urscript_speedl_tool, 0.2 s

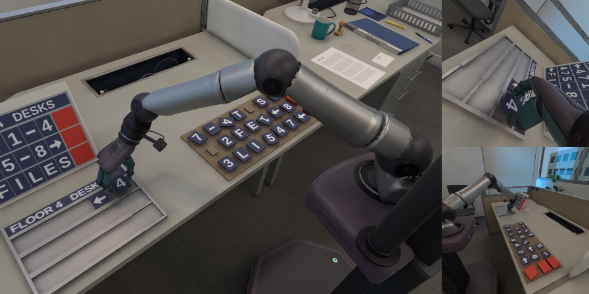R -211 758 562, 0 100 0, -74 0 -67, 39, tips 15 20 124, 24 74 125, 7 74 125, -10 43 56, -22 42 51. Base. Camera 794, 7 72 69, 99 -10 0

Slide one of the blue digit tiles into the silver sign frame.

speedl(in_tool([0.002, -0.001, 0.004, 0.00, 0.00, -0.02]), a=5)
rq_move(191)
set_thumb([0.000, 0.005, 0.000])
set_index([-0.004, -0.005, 0.000])
set_middle([0.000, 0.000, 0.000])
set_ring([0.000, 0.000, 0.000])
set_little([0.000, 0.000, 0.000])
set_base([0.000, 0.000, 0.00])
